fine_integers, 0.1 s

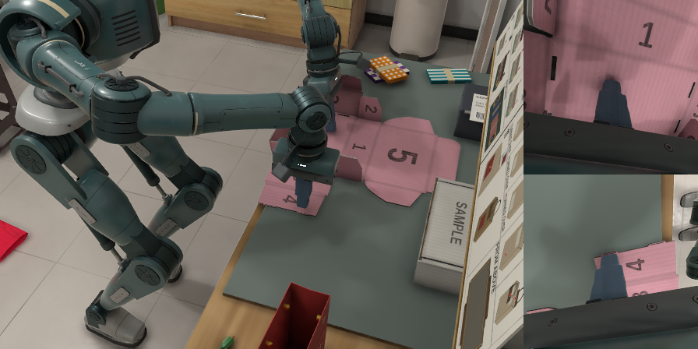R 556 -225 49, 0 1 -100, -100 0 0, 0. L 541 43 26, 25 -20 -95, -1 -98 21, 0. Base. Camera 755 -1030 851, -25 70 -67, 94 33 0
55567,-22522,4892,-22227,22160,121,0,54050,4293,2571,29088,246,3671,0,0,0,0

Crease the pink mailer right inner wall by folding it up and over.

55079,-24237,3138,-22253,22162,179,0,54053,4310,980,29163,248,3528,0,0,5,2
